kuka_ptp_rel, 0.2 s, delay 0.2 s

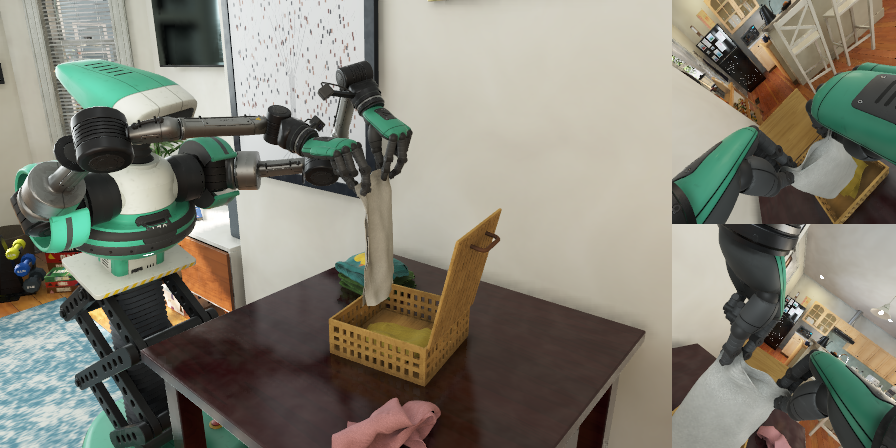R joints 141 -3 -104 74 62 -63 85, 639 173 1091, 49 12 -87, 86 10 50, 0, tips 13 38 126, 24 50 126, 5 52 126, -10 43 56, -22 42 51. L joints 104 42 -41 82 62 -101 19, 630 266 1102, 2 0 -100, -99 11 -2, 0, tips 14 -39 125, 26 -49 125, 3 -48 126, -10 -43 56, -22 -42 51. Torso joints 138. Camera 1264 -603 1352, -63 71 -32, 75 66 -3

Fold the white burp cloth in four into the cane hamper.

R: PTP_REL {A1 -1.25, A2 1.20, A3 0.84, A4 2.84, A5 -2.12, A6 -1.75, A7 1.43}
L: PTP_REL {A1 -2.01, A2 1.31, A3 0.42, A4 3.27, A5 0.41, A6 0.27, A7 1.62}
